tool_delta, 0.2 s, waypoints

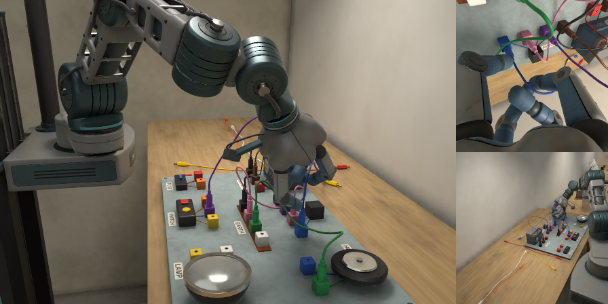R 147 274 666, 40 79 46, 51 -61 60, 10, tips 0 -52 158, 7 0 151, 0 -23 109, -7 0 152. Base. Camera 1247, 0 32 95, 100 -1 0

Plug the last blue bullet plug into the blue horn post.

R505526486510500496499t500500500i485500490m500500500r515500490 B500500500
